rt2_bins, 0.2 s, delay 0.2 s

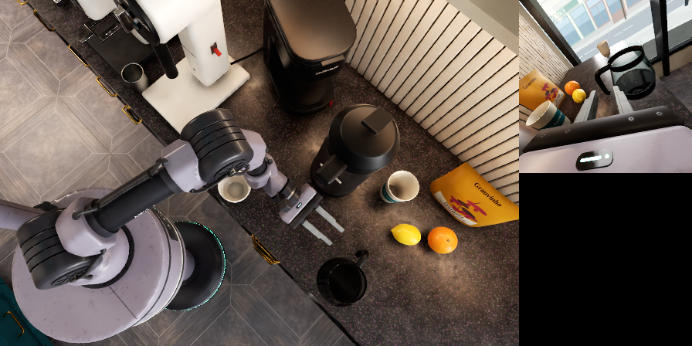R 464 -353 111, 13 -94 -33, -96 -4 -26, 35. Camera 262 -277 1083, 18 18 -97, 71 -70 0

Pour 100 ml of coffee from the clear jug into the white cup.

0 132 121 125 117 144 134 174
